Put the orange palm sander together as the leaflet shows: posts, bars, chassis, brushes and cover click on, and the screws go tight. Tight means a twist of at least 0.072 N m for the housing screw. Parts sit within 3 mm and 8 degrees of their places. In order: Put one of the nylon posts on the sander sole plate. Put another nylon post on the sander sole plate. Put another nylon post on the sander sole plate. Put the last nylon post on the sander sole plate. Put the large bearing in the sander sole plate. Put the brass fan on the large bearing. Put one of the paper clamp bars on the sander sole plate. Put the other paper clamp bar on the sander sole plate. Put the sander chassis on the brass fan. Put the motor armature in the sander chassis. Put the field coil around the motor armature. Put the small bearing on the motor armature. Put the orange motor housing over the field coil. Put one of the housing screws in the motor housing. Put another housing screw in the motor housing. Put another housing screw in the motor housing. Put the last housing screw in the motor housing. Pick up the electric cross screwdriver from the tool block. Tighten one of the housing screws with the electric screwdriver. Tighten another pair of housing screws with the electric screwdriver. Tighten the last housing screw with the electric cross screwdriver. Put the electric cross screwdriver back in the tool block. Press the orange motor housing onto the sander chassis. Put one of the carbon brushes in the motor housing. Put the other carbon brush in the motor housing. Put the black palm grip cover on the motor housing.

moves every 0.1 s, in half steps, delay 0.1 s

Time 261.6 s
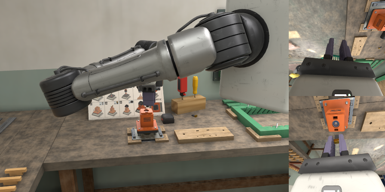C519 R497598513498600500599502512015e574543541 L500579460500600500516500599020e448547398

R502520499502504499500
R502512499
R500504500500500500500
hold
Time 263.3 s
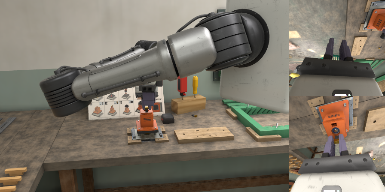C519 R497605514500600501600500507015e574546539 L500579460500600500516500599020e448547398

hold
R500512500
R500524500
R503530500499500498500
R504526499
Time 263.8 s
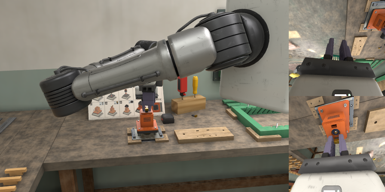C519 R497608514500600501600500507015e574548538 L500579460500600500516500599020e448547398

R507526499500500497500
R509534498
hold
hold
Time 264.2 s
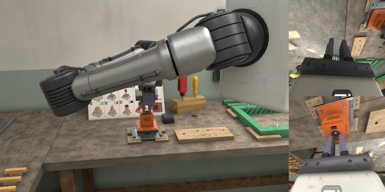C519 R497609514500600501600500507015e574549538 L499579460500600500516500599020e448547398

R506516498
R502504499
R502502499500500500500
hold
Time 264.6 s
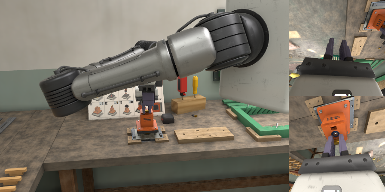C519 R497609514500600501600500507015e574549538 L500579460500600500516500599020e448547398

hold
hold
R502502499500500500510
R502502499500500500508
hold
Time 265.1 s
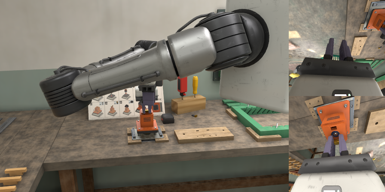C519 R497609514500600501600500507021e574549538 L500579460500600500516500599020e448547398

hold
hold
R500500500
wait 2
R498480501
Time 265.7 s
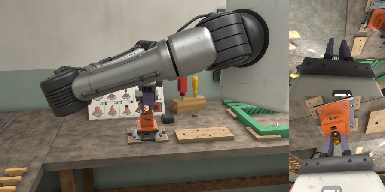C519 R497609514500600501600500507023e574549538 L500579460500600500516500599020e448547398

R504458505500500500507e503472513
R521452519500494500500
R542460536500486500500
R568476555500480500500
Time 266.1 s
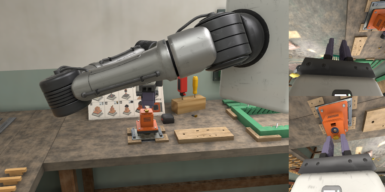C519 R500601516500600501599500511023e578543543 L499579460500600500516500599020e448547398

R585490570499476498500
R594504578499472498500e598482544
R594512578500472500500
R593518576500472500500
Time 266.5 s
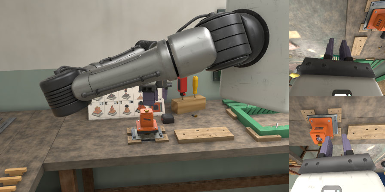C519 R518599531500600501596500529030e599540553 L500579460500600500516500599020e448547398

R593526574499472498500
R592532575500472500500
R591536573500472500500
R589542572500474500500e578494504
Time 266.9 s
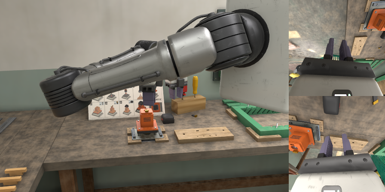C519 R538605548500600500588500548030e620540556 L500579460500600500516500599020e448547398

R585550570500474500500
R581558568500474500500
R576570562500476500500
R560582549502478499500
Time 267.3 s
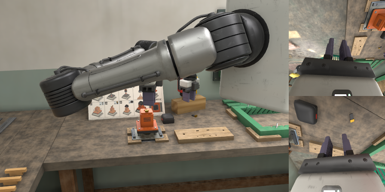C519 R556617563500600500577500564030e633541555 L500579460500600500516500599020e448547398

R542588536502482499500
R520572518500488500500
R507550505
R500524500
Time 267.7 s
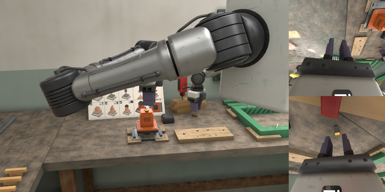C519 R564633569500600500569500573030e633548553 L500579460500600500516500599020e448547398

R499508498
hold
hold
R498510501
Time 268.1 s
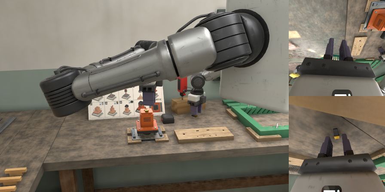C519 R564635569500600500569500573030e633548553 L500579460500600500516500599020e448547398

R498520501502498499500e489504499
R500524500e489506499
R501520502e493506498
R500514500
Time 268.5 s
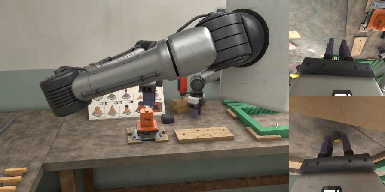C519 R564640569501600500568499573030e631550552 L500579460500600500516500599020e448547398

R500506500500500500470
hold
R500500500
R500500500
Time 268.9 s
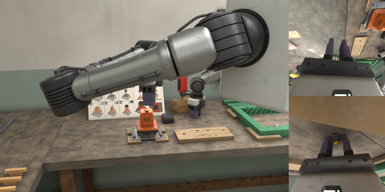C519 R564641569501600500568499573023e630550552 L500579460500600500516500599020e448547398

hold
hold
hold
R502498496
R501494492
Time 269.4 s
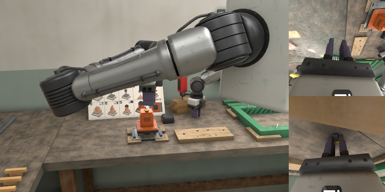C519 R564640569501600500568499573015e631550552 L500579460500600500516500599020e448547398

R500496487
R500498487
R501504489
R502506496
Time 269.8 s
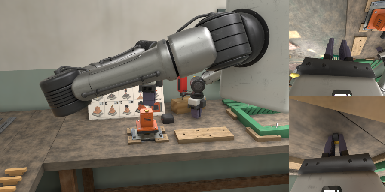C519 R564640567501600501568499573015e632550552 L500579460500600500516500599020e448547398

hold
hold
hold
R499500498500500500510
hold
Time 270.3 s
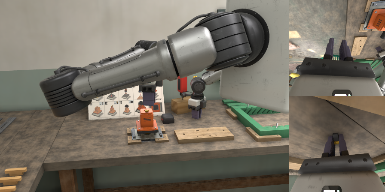C519 R564641567501600500568499573015e631550552 L500579460500600500516500599020e448547398

R500500500
hold
hold
hold
R500486500
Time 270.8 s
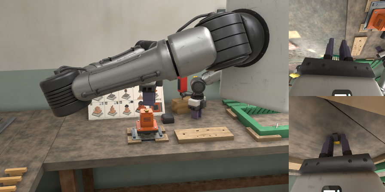C519 R564641567501600500568499573025e631551552 L500579460500600500516500599020e448547398

R500462500
R492444509
R478436523498500501500
R472456526
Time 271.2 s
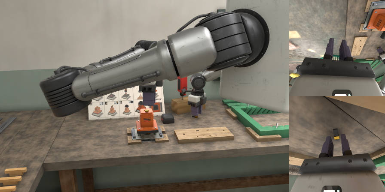C519 R562630569500600500568500573025e633546554 L500579460500600500516500599020e448547398

R480492519
R491526508
R498542501
R500538500
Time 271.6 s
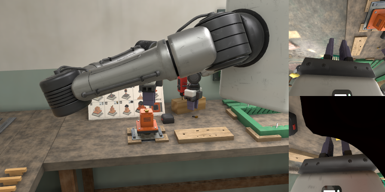C519 R559633571500600499568500573025e629548553 L500579460500600500516500599020e448547398

R500518500
hold
hold
R500510500502502499500e493498501
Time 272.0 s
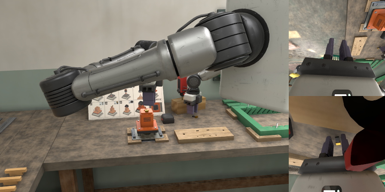C519 R559635571500600500568500573025e628549553 L500579460500600500516500599020e448547398

R499522498
R497524500
R500520500
R500512500
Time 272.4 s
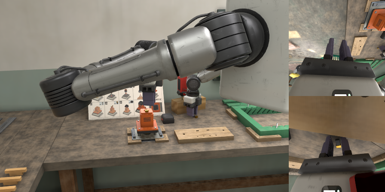C519 R559639571501600500569499573025e626551552 L500579460500600500516500599020e448547398

R500506500501500502475
hold
hold
hold
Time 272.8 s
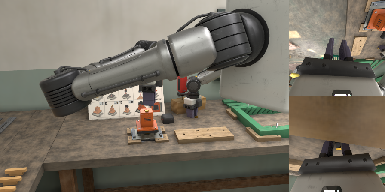C519 R559640571500600501569499573025e626551552 L500579460500600500516500599020e448547398

hold
hold
hold
hold
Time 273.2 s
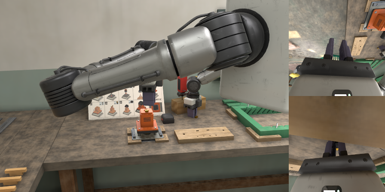C519 R559640571500600501569499573011e626551552 L500579460500600500516500599020e448547398

R498496501 L501500502502502499507
R500476500 L506502513504514499500
R500454500 L510506528507528499500
R501434502499502498500 L514506543512546498500
R497424497496506501500 L516504549516560497500
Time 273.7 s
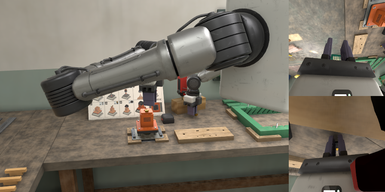C519 R559634571500600501569499573011e629547553 L501580464501600503530496595027e449547401

R481414474482520507500e519462510 L518502547517568499500
R466412445468536508500 L518502547520570502500
R450428419458548508500 L517502546521570504500
R436450400449554508500 L514500543522570505500
